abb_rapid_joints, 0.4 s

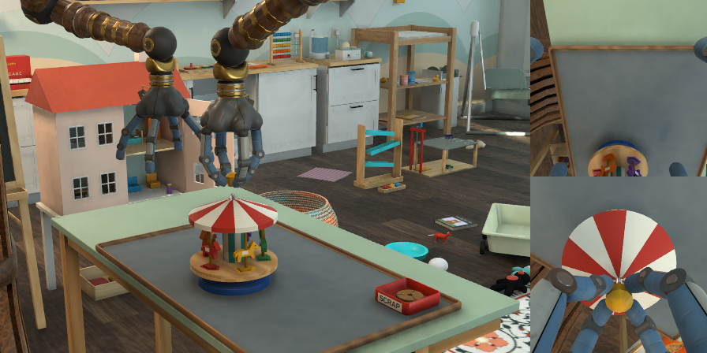R joints 20 90 -123 120 72 -62 -166, 460 -3 249, 0 -1 -100, 2 -100 1, 25, tips 0 -22 178, 23 0 178, 0 23 177, -22 0 177. L joints 81 73 -123 135 54 -81 -63, 405 311 234, 0 0 -100, 57 82 0, 195, tips 0 117 175, 117 0 175, 0 -117 175, -117 0 175. Torso joints 524. Camera -140 -1477 679, 40 88 -26, 91 -42 -1
T_ROB_R: MoveAbsJ [19.8,90.3,-123.3,120.4,72.0,-61.8,-166.1], vmax, fine, tool0;
T_ROB_R: g_MoveTo 25.2;
T_ROB_R: Set_thumb [0.0,-21.9,178.0];
T_ROB_R: Set_index [22.9,0.0,177.8];
T_ROB_R: Set_middle [-0.3,22.9,177.5];
T_ROB_R: Set_ring [-22.1,0.2,177.2];
T_ROB_L: MoveAbsJ [80.6,72.8,-122.8,134.8,54.2,-80.9,-62.7], vmax, fine, tool0;
T_ROB_L: g_MoveTo 195.4;
T_ROB_L: Set_thumb [0.0,117.2,174.9];
T_ROB_L: Set_index [116.9,-0.2,174.7];
T_ROB_L: Set_middle [0.4,-116.8,174.7];
T_ROB_L: Set_ring [-116.6,-0.3,174.7];
Set_torso [524.1];

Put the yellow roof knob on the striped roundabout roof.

T_ROB_R: MoveAbsJ [19.6,89.8,-123.6,120.3,71.1,-61.6,-165.6], vmax, fine, tool0;
T_ROB_R: g_MoveTo 10.6;
T_ROB_R: Set_thumb [0.0,-13.4,173.5];
T_ROB_R: Set_index [11.9,0.0,172.8];
T_ROB_R: Set_middle [-0.3,11.9,172.5];
T_ROB_R: Set_ring [-13.1,0.2,173.2];
T_ROB_L: Set_thumb [0.0,117.3,175.4];
T_ROB_L: Set_index [117.2,-0.2,174.6];
T_ROB_L: Set_middle [0.4,-117.1,174.6];
T_ROB_L: Set_ring [-117.0,-0.3,174.5];
